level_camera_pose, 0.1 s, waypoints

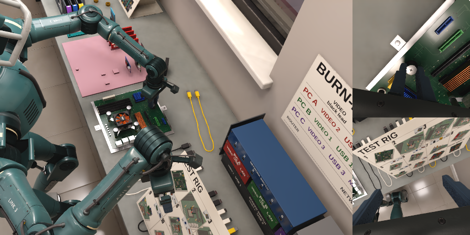R 54 807 382, 17 98 4, 22 0 -98, 110. L 26 1136 905, 0 100 0, -58 0 -82, 18. Base. Camera 1170, 9 80 59, 99 -11 0
R514702346517598504522500402110 L506784476500600500442500418018 B500500500

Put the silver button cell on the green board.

R513702346517598503522499402110 L506785476500600500442500418000
